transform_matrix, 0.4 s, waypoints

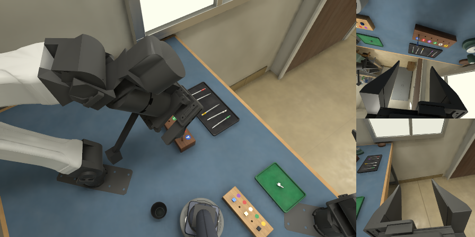R 281 -368 879, 78 52 -34, 60 -78 18, 75. L 170 107 925, 45 -43 -78, 69 72 0, 75. Camera -71 34 1349, 51 11 -85, 20 -98 -1
right matrix: 0.172 0.599 0.782 0.281 0.347 -0.780 0.521 -0.368 0.922 0.182 -0.342 0.879; gripper: 0.075
left matrix: -0.561 0.694 0.451 0.170 0.543 0.720 -0.433 0.107 -0.625 0.001 -0.781 0.925; gripper: 0.075

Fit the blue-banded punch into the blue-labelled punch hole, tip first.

left matrix: -0.562 0.694 0.450 0.169 0.544 0.720 -0.431 0.108 -0.623 0.003 -0.782 0.929
